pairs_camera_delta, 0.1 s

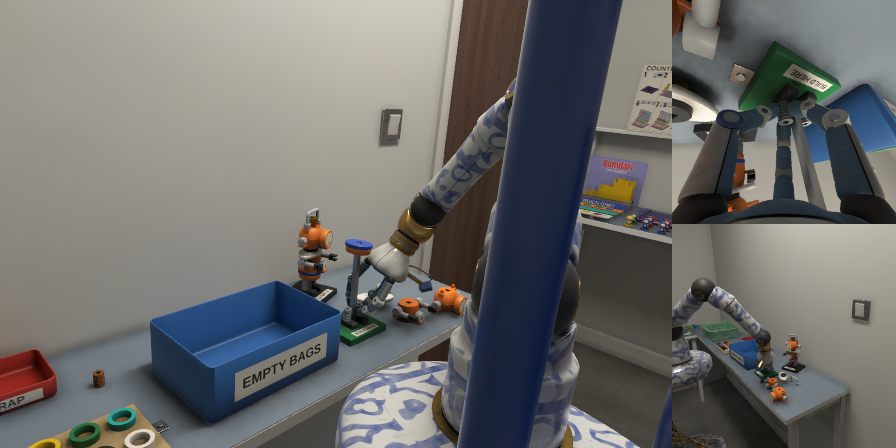R 50 173 1039, -56 82 15, -53 -21 -82, 14, tips 0 -14 146, 14 6 146, -13 7 146. Base. Camera 1305, 6 -96 -28

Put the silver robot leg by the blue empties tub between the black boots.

position x=-1 y=+1 z=-1 rotation rx=-0.2 ry=-0.1 rz=+0.2 grip=-14 thumb thumb_x=+0 thumb_y=+2 thumb_z=-1 index index_x=-4 index_y=-2 index_z=-2 middle middle_x=+3 middle_y=-2 middle_z=-2 | base forward=+0 left=+0 turn_left=+0.0
